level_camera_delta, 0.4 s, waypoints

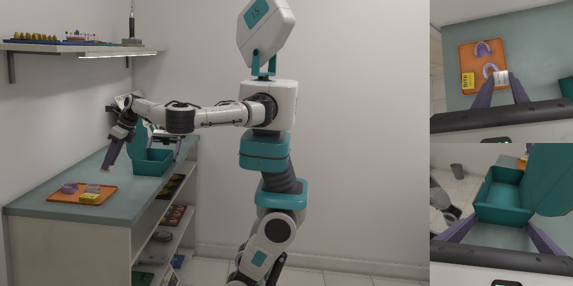R -238 527 1817, -9 56 -83, -99 0 11, 128. L -380 445 1415, -41 91 7, 17 0 99, 39. Base. Camera 547, 1 24 97, 100 -4 0

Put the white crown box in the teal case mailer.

R500500500500500500500 L594497618500497499461 B500500500
